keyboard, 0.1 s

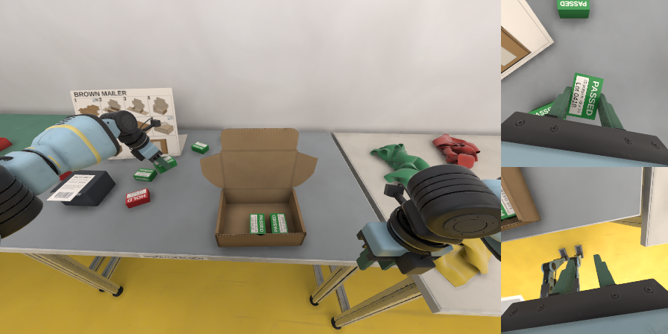R 254 388 136, 0 100 0, 100 0 0, 35. L -337 443 517, 23 94 25, 73 0 -69, 48. Base. Head 0 42. Camera 519, 0 67 74, 100 0 0

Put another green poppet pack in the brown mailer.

L> x12
